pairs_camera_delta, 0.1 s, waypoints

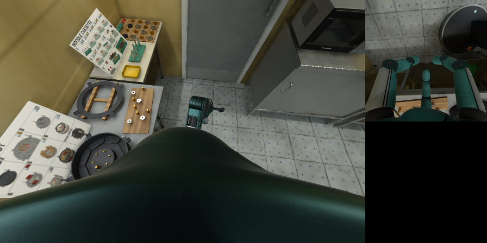R 110 -26 775, 0 41 91, -66 69 -31, 33, tips 0 -25 152, 21 12 152, -21 12 152. Base. Camera 801, 0 -41 -91

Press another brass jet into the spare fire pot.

position x=+1 y=+0 z=+0 rotation rx=+0.0 ry=+0.4 rz=+0.3 grip=-1 thumb thumb_x=+0 thumb_y=+0 thumb_z=+0 index index_x=+0 index_y=+0 index_z=+0 middle middle_x=+0 middle_y=+0 middle_z=+0 | base forward=+81 left=+0 turn_left=-0.1
